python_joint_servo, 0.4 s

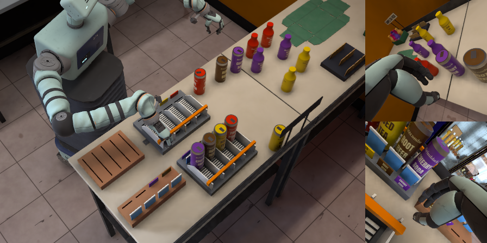R joints 94 61 -70 96 89 -95 103, 631 -206 114, 1 1 -100, 96 -28 1, 19, tips 12 23 104, 20 55 106, 5 55 105. L joints 120 88 -92 108 107 -100 110, 551 342 213, 0 0 -100, -83 -56 0, 23, tips 13 -22 104, 20 -57 105, 5 -57 105. Torso joints 178. Base. Camera 1129 -915 1511, -29 49 -82, 86 51 0
right.servo_j([1.636, 1.073, -1.216, 1.669, 1.550, -1.664, 1.797])
right.gripper.move(0.019)
right.move_thumb(0.012, 0.023, 0.104)
right.move_index(0.020, 0.055, 0.106)
right.move_middle(0.005, 0.055, 0.105)
left.servo_j([2.088, 1.531, -1.598, 1.885, 1.875, -1.752, 1.927])
left.gripper.move(0.023)
left.move_thumb(0.013, -0.022, 0.104)
left.move_index(0.020, -0.057, 0.105)
left.move_middle(0.005, -0.057, 0.105)
torso.move(0.178)
base.move(0.000, 0.000, 0.000)

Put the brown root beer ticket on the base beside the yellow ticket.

right.servo_j([1.556, 1.078, -1.166, 1.410, 1.488, -1.488, 1.481])
right.move_thumb(0.013, 0.023, 0.104)
left.move_thumb(0.012, -0.021, 0.104)
